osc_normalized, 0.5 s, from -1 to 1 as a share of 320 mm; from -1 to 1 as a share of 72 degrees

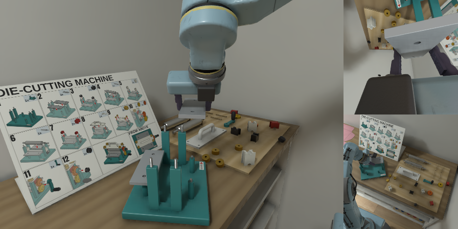R 456 94 213, 29 -46 -84, 84 54 0, 53. Base. Camera 227 464 336, 64 -70 -32, -75 -66 -3

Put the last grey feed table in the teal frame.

[-0.045, 0.079, -0.262, 0.003, 0.003, 0.027, -0.31, 0.000, 0.000, 0.000]
